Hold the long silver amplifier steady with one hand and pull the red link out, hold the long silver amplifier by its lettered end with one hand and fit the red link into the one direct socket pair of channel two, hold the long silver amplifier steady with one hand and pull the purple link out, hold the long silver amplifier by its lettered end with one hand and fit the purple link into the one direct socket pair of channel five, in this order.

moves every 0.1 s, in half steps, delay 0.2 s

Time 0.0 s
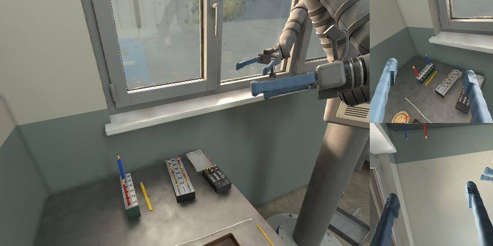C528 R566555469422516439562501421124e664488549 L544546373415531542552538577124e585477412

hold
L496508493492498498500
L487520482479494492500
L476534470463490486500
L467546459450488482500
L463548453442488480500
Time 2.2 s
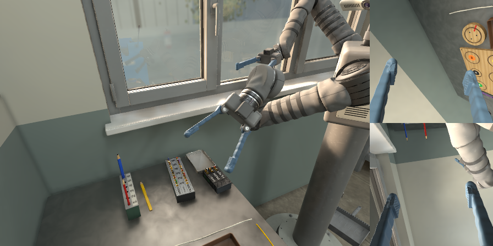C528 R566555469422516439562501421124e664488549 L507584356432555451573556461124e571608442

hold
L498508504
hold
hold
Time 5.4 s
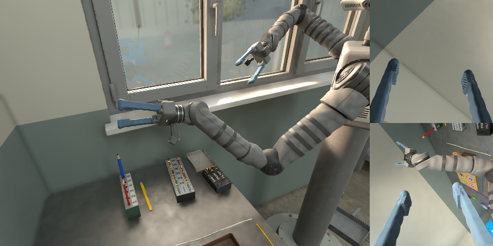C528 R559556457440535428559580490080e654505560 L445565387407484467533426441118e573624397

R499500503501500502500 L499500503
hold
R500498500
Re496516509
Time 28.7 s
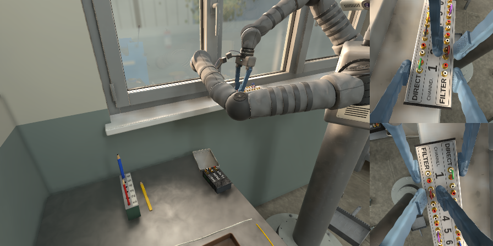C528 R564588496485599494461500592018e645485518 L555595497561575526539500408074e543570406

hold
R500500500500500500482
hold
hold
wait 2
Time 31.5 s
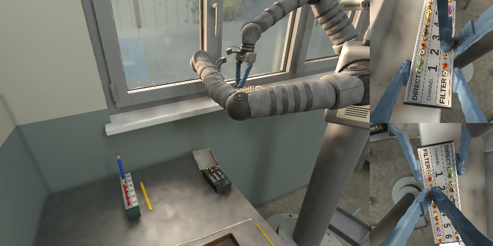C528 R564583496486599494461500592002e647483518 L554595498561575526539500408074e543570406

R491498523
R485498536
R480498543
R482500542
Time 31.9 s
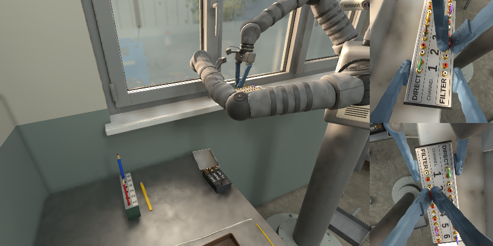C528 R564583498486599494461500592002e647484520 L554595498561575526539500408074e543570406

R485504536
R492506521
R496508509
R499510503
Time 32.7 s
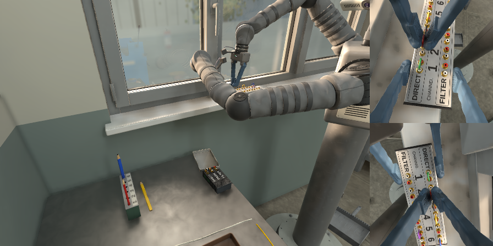C528 R560585506486599494461500592002e645487523 L554595498561575526539500408074e543570406

R500514500
hold
hold
hold
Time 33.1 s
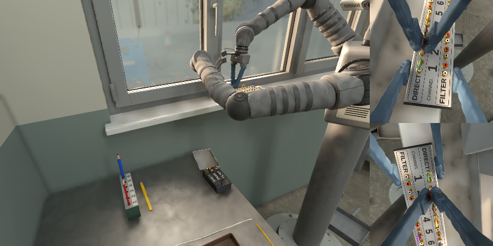C528 R560587506485599494461500592002e644487523 L554595498561575526539500408074e543570406

hold
R500504500500500500510
hold
hold
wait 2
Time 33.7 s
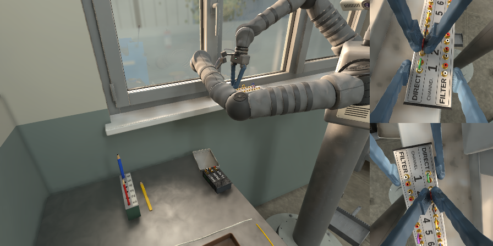C528 R560587506485599494461500592002e644487523 L554595498561575526539500408074e543570406

hold
R500498500
R500490500
R497480499
R497476499
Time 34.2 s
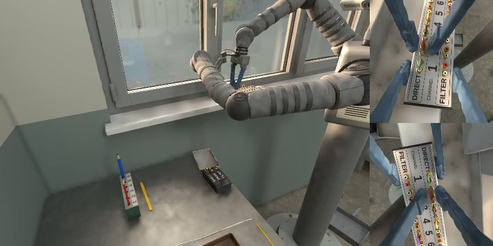C528 R560588506486599494461500592016e644487523 L554595498561575526539500408074e543570406

R497476499
hold
hold
hold
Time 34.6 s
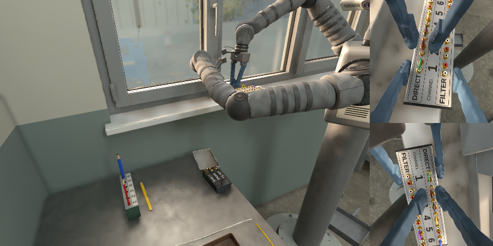C528 R560584506485599494461500592016e645486523 L554595498561575526539500408074e543570406

R498500501500500500484
hold
hold
hold
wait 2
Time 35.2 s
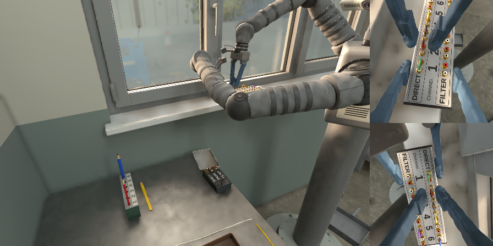C528 R560583506485599494461500592005e645486523 L554595498561575526539500408074e543571406

hold
R500506500
R502514499
R502520499
R500520500
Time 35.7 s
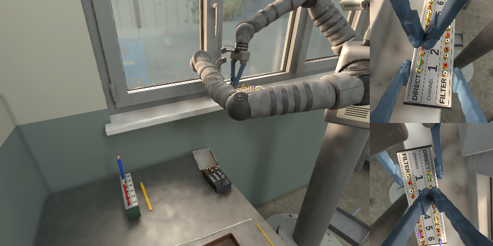C528 R560584506485599494461500592000e645486523 L554595498561575526539500408074e543571406

R503520501
R503522501
R503524501
R502530499
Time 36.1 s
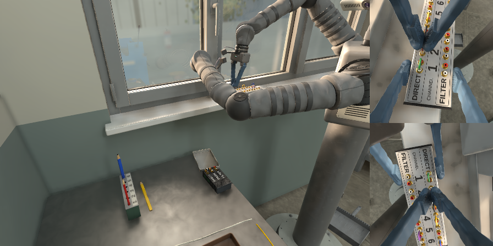C528 R560585506485599494461500592000e645487523 L554595498561575526539500408074e543571406

hold
R502522499
hold
hold
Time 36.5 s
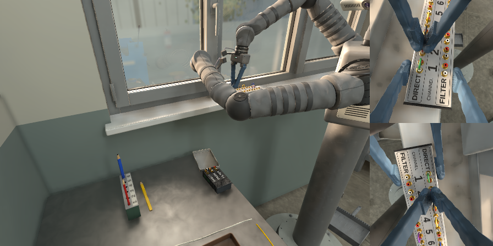C528 R560586506485599494461500592000e645487523 L554595498561575526539500408074e543571406

R500504500 L502516499
R503488501 L502520499
R509476499 L502522499
R517468501500500500516 L502524499
R533476500 L502524499498500501500
R548484501
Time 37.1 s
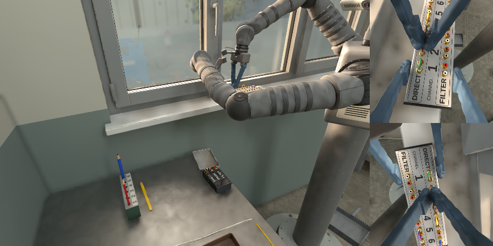C528 R561584506485599494461500592000e646485523 L554595498561575526539500408074e543570406

R558492499
R560496497
R561500499
R559502500
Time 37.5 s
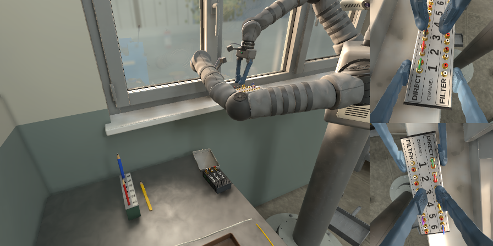C528 R570581506485599494461500592016e655480524 L554595498561575526539500408074e543570406

R561506499
R558510499
R544522498
R526530500
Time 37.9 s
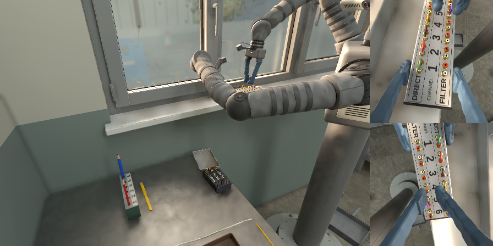C528 R581582505485599494461500592016e663476525 L554595498561575526539500408074e543570406

R512534500
R503532501
R501522502
R498514501
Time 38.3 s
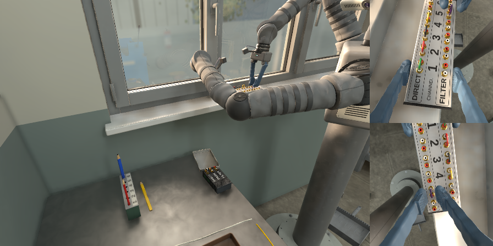C528 R586587505485599494461500592016e663476525 L554595498561575526539500408074e543570406

hold
hold
hold
R500502500500500500484
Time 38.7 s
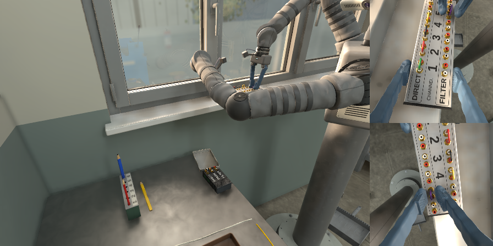C528 R586589505486599494461500592016e662476525 L554595498561575526539500408074e543570406

hold
hold
R498500501
hold
hold
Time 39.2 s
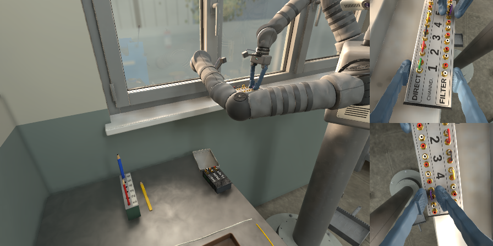C528 R586589505485599494461500592007e662476525 L554595498561575526539500408074e543571406

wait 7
R497500502
hold
hold
R497496502
hold
R495494503
R495492503
R497492502
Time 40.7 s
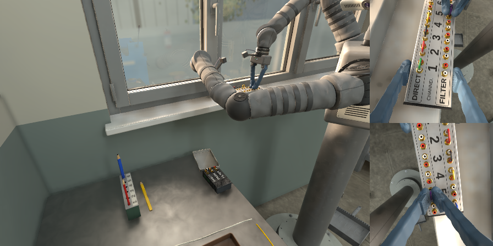C528 R586589505486599494461500592002e661476525 L554595498561575526539500408074e543571406

R497490499 L502524499
R497488499
R497486502
R497484502
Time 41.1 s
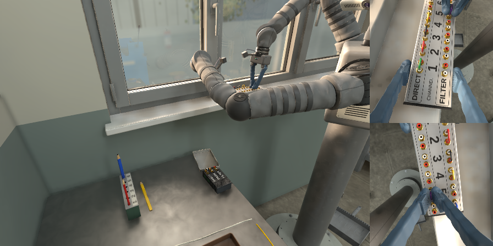C528 R586589505486599494461500592002e662476525 L554595498561575526539500408074e543571406

R498480501
R500478500
R500480500
R500488500
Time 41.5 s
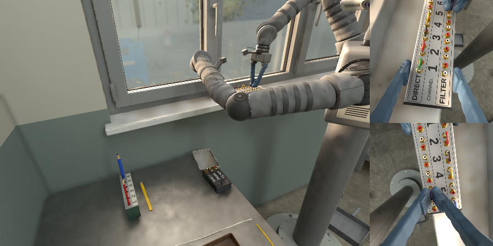C528 R586585505485599494461500592002e663475525 L554595498561575526539500408074e543571406

hold
hold
hold
hold
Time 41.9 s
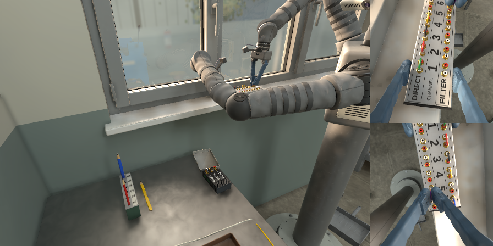C528 R586584505485599494461500592002e664475525 L554595498561575526539500408074e543571406

hold
R500502500
hold
R500502500
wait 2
R496498512
R489496524
R483496537
R480500543
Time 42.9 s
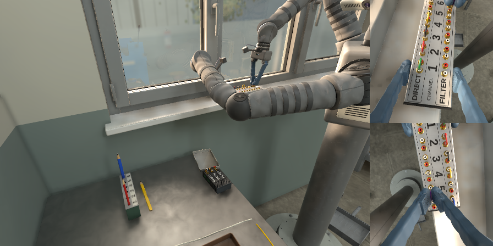C528 R585583507485599494461500592002e664475526 L554595498561575526539500408074e543571406

R482502542
R485504536
R491506523
R495510510
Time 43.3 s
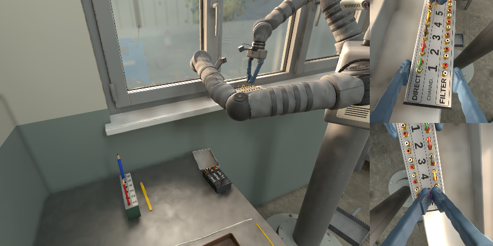C528 R582584514486599494461500592002e663477530 L554595498561575526539501408074e543571406

R497512502
R500512500
R500512500
R500512500
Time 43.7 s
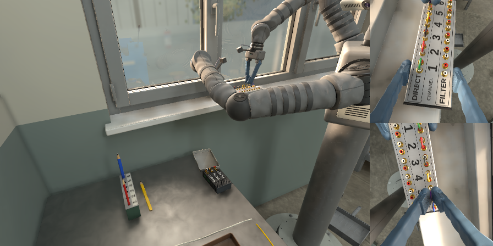C528 R582585515486599494461500592002e662478531 L554595498561575526539501408074e543571406

R500514500
R500514500
R501512502
hold
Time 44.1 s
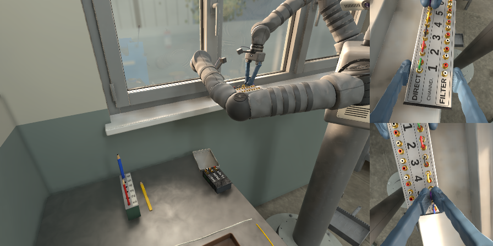C528 R582587515485599494461500592002e661478531 L554595498561575526539501408074e543571406

hold
hold
R501504502500500500510
hold
hold
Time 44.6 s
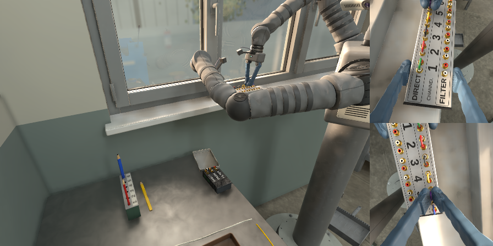C528 R582588515485599494461500592002e661479531 L554595498561575526539501408074e543571406

R498502501
hold
R497490499
R497480499
R496474500
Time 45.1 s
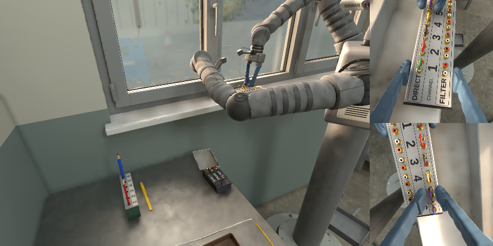C528 R582588515485599494461500592016e661479531 L554595498561575526539501408074e543571406

R496476500
R497484499
hold
hold
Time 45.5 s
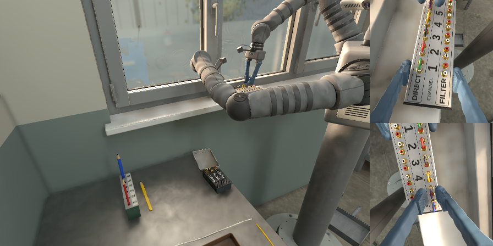C528 R582584515485599494461500592016e663477530 L554595498561575526539501408074e543571406

R498500501499500498484
Re498504508
hold
hold
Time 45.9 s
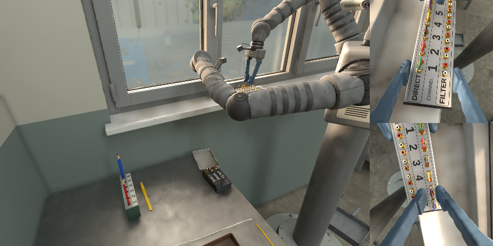C528 R582583515486599494461500592016e663478531 L554595498561575526539501408074e543571406

hold
hold
R500502500
R500508500
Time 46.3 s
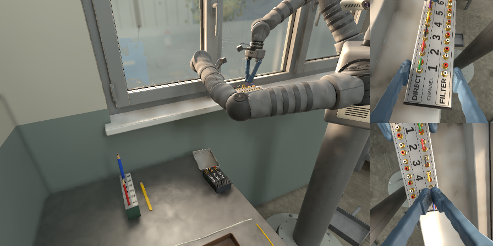C528 R582583515486599494461500592000e663478531 L554595498561575526539501408074e543571406

R500514500
R500520500
R501520502
R503520501
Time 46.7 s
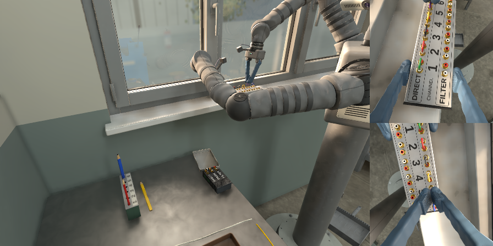C528 R582585515485599494461500592000e662478531 L554595498561575526539501408074e543571406

R503522501
R503526501
R500530500
R500530500
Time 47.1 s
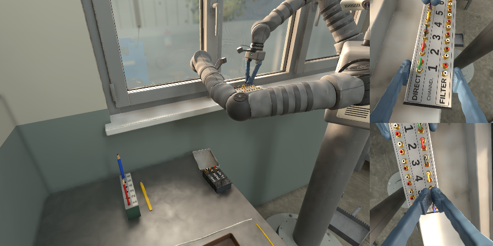C528 R582586515485599494461500592000e662478531 L554595498561575526539501408074e543571406

R500524500501500497500
R503524501
hold
hold
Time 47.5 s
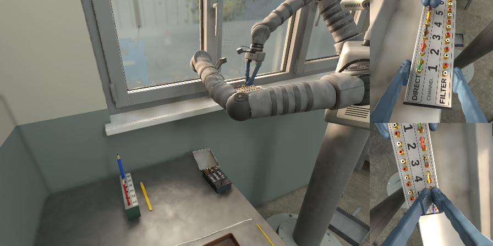C528 R582586515485599494461500592000e661479531 L554595498561575526539501408074e543571406

R501506502 L502512499
R500490500 L500502500498502501530
R500486500 L500500500
hold
hold
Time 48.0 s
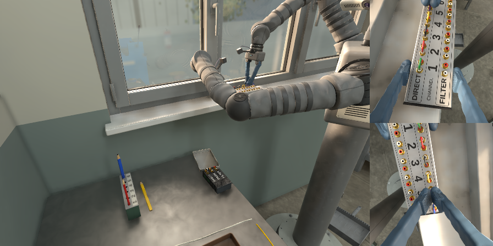C528 R582586515486599494461500592000e662478531 L554595498561575526539501408074e543570406

hold
hold
R500496500 L506500501
R500476500 L523502509e502512503
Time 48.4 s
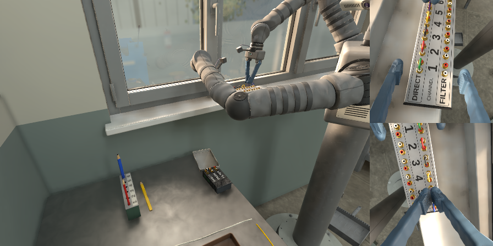C528 R582585515486599494461500592000e662478531 L554595498560576525538500408104e543570406

R502452496500500500511 L545504519e504518510
R506428484e534484502 L568504528498498501500e504520514
R514414470500500500540e541486512 L578504533499498503500
R522414453500500500540e542482502 L571504530
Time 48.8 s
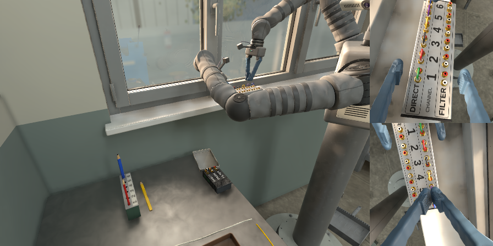C528 R582577514486599494461500592000e665476531 L561596501560576525539500408104e543572408

R530422439500500500540e540476481 L557502523
R535438428500500500540e536474468 L532500513500500500500
R536454425500500500540 L515500505
R530470436499500498540
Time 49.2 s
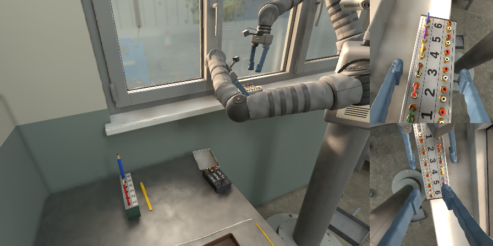C528 R587563504485599494461499592053e673472528 L572596505559577525539500408104e544574411

R524482449499500498540 L500500500
R514492470499500498531
hold
hold
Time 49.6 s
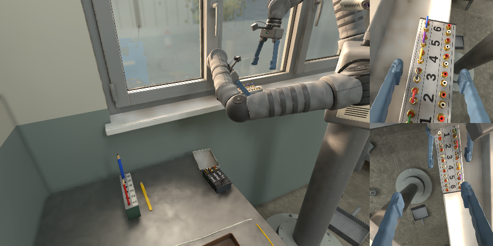C528 R592559494485599494461500592124e677469523 L573596505559577525539500408104e544575411

R500500500 L500500500500500500460
L500500500500500500460
L500500500500500500460
hold
hold
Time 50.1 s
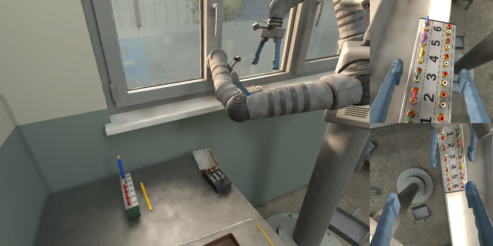C528 R592559494486599494461500592124e677470523 L573596505559577525539500408104e544575411

L500500500500500500460
L500500500500500500490
L500500500500500500490
L500500500500500500490
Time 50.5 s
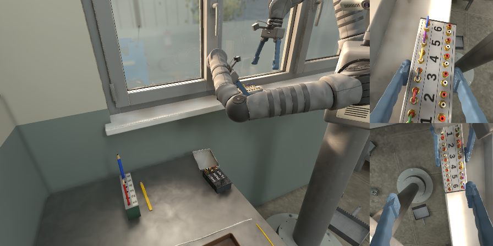C528 R592559494486599494461500592124e677470523 L572596505559577525539500408074e544575411

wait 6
R502498499
hold
hold
hold
L500496500
L500488500
L500480500
L500472500
L500478500
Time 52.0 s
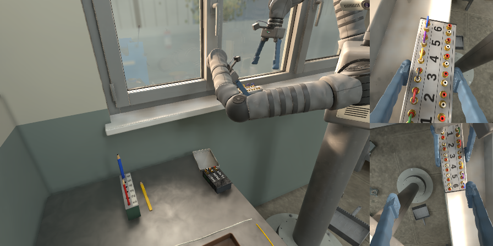C528 R592558494486599494461500592124e677469523 L573596505559576525539500408074e544574411

L499484498
hold
hold
hold
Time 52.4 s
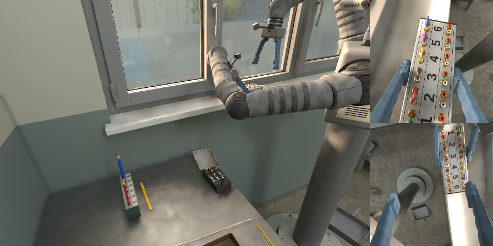C528 R592558494486599494461500592124e677469523 L573593505559577525539500408074e544572411

L498484478
L496472453
L486468419
L477474396500500500500e496488403
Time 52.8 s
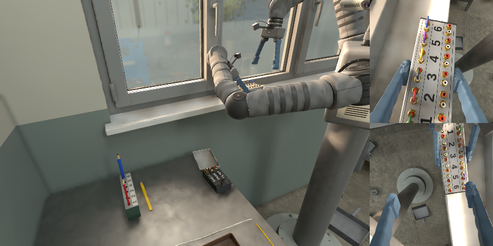C528 R592558494486599494461500592124e677469523 L572591503559576525539500408074e543571408

L463484386500494500500e504494386
L453494385499486498500e512498377
L444504389497476499500
L437512393497468499500
